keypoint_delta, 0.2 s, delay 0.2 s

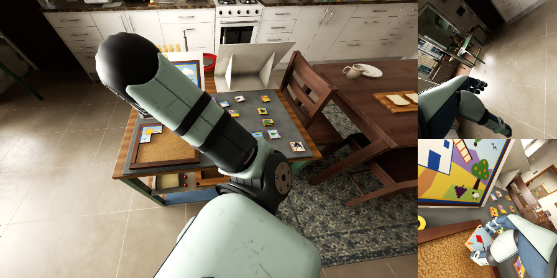R -114 502 444, 0 100 1, 82 0 58, 45, tips 13 10 105, 20 68 105, 5 68 105, -8 36 47. L -547 314 -137, 0 100 0, 88 0 -47, 81, tips 13 10 103, 18 -89 104, 3 -89 105, -11 -90 102. Base. Head -53 55. Camera 576, 0 82 57, 100 0 0

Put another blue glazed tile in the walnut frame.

R404505459504501526496501471t501513499i499493500m500494499r500500500 L499501499 B500500500 E501500
